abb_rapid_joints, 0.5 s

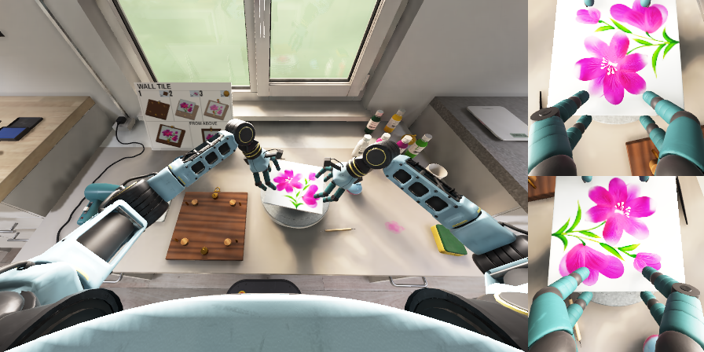R joints 25 56 -36 107 77 -74 45, 453 -212 112, 9 44 -89, 98 -22 0, 69, tips 19 -43 131, 19 42 131, -19 43 131, -19 -42 132. L joints 52 14 -58 75 70 -82 35, 494 -32 114, -10 -43 -90, -98 22 0, 70, tips 19 43 131, 19 -43 131, -19 -43 131, -19 43 131. Torso joints 724. Base. Head 0 55. Camera 127 -8 653, 57 0 -82, 0 -100 -1
T_ROB_R: MoveAbsJ [25.3,55.7,-36.1,107.0,77.3,-74.3,44.7], vmax, fine, tool0;
T_ROB_R: g_MoveTo 69.1;
T_ROB_R: Set_thumb [18.6,-42.9,131.2];
T_ROB_R: Set_index [18.6,42.4,131.3];
T_ROB_R: Set_middle [-18.6,43.3,131.5];
T_ROB_R: Set_ring [-18.6,-42.4,131.5];
T_ROB_L: MoveAbsJ [51.7,13.9,-58.3,75.0,70.2,-81.6,34.8], vmax, fine, tool0;
T_ROB_L: g_MoveTo 69.9;
T_ROB_L: Set_thumb [18.9,42.8,130.8];
T_ROB_L: Set_index [18.6,-43.2,131.0];
T_ROB_L: Set_middle [-18.6,-42.9,131.2];
T_ROB_L: Set_ring [-18.6,42.8,131.3];
Set_torso [723.8];
Set_base [0.0,0.0,0.0];
Set_head [-0.1,55.0];

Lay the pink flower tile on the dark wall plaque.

T_ROB_R: MoveAbsJ [25.4,54.5,-36.4,107.1,77.1,-73.5,45.2], vmax, fine, tool0;
T_ROB_R: g_MoveTo 69.4;
T_ROB_R: Set_thumb [18.6,-43.4,131.0];
T_ROB_R: Set_index [18.6,42.8,131.3];
T_ROB_R: Set_middle [-18.6,43.3,130.4];
T_ROB_R: Set_ring [-18.6,-45.4,131.6];
T_ROB_L: MoveAbsJ [51.1,13.5,-58.1,75.3,70.6,-80.6,35.2], vmax, fine, tool0;
T_ROB_L: g_MoveTo 70.2;
T_ROB_L: Set_thumb [18.8,43.0,130.8];
T_ROB_L: Set_index [18.6,-43.5,130.5];
T_ROB_L: Set_middle [-18.6,-44.2,131.7];
T_ROB_L: Set_ring [-18.6,43.3,131.5];
Set_base [-8.7,89.4,-0.1];
Set_head [0.1,54.9];
